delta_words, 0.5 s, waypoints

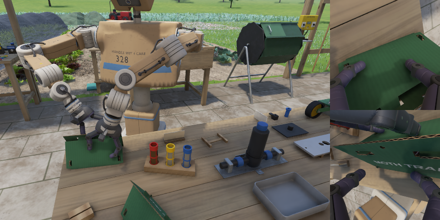R -256 477 678, 60 79 -9, -80 60 -10, 81, tips 0 -43 145, 0 54 145. L -240 496 599, -37 93 0, -93 -37 6, 71, tips 0 45 145, 0 -43 145. Base. Camera 553, 1 46 89, 100 -1 0

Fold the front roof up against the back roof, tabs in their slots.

R right 2 down 6 near 7 tipaway 0 close 21t500500499i500487502 L left 2 down 5 away 9 cw 1 close 3t500499500i500502501 B500500500
